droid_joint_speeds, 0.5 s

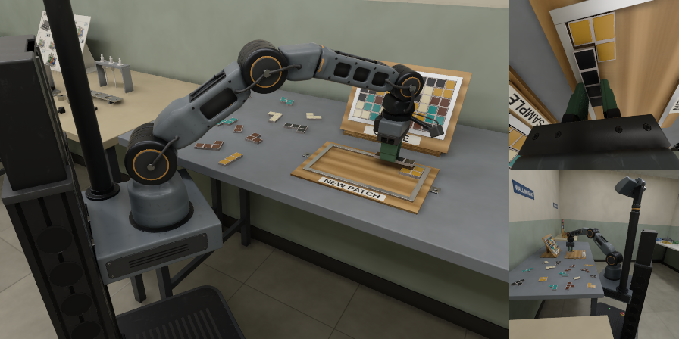R joints 16 47 58 1 74 -136, 629 -158 37, 1 1 -100, -86 -51 -2, 23. Torso joints 381. Base. Camera -66 -810 500, 37 79 -50, 90 -43 -1

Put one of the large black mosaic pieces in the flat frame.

[0.00, 0.01, 0.03, 0.00, -0.04, 0.00, 1.00, 0.000, 0.000, 0.000, 0.000]
